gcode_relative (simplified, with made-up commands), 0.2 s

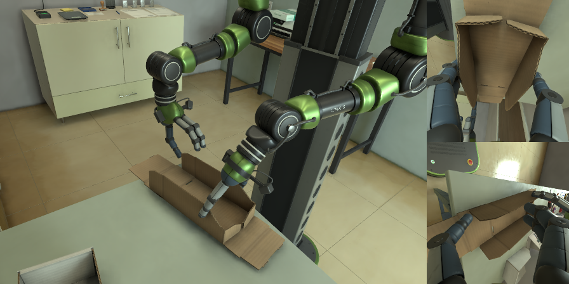R 338 -155 87, 0 68 -73, 1 73 68, 89, tips 0 -54 146, 12 52 147, -12 53 147. L 410 29 77, 0 -29 -96, 100 2 -1, 119, tips 0 68 148, 12 -68 148, -12 -69 148. Base. Camera 861 321 592, -67 -49 -56, -64 76 9

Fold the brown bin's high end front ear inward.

T1 G91 G1 X-2.4 Y10.3 Z0.2 A5.2 B-0.5 C0.0 S69.5
T1 M100 (thumb) 0.0 7.0 0.2
T1 M100 (index) 0.0 -8.3 -0.1
T1 M100 (middle) 0.0 -7.6 -0.1
T2 G91 G1 X0.0 Y0.0 Z0.0 A0.0 B0.0 C0.0 S104.9
